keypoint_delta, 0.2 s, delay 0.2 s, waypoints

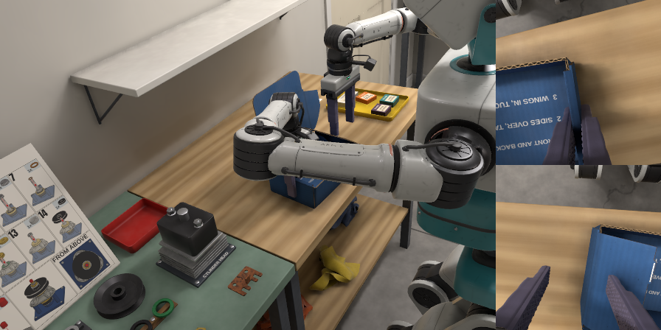R 182 646 1109, 1 100 0, -67 1 -75, 74. L 17 726 927, 0 100 0, -67 0 -74, 8. Base. Camera 761, -8 56 83, 99 15 0

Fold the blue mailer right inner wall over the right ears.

R485549483495501493499498502 L500502500504500504498500497 B500500500
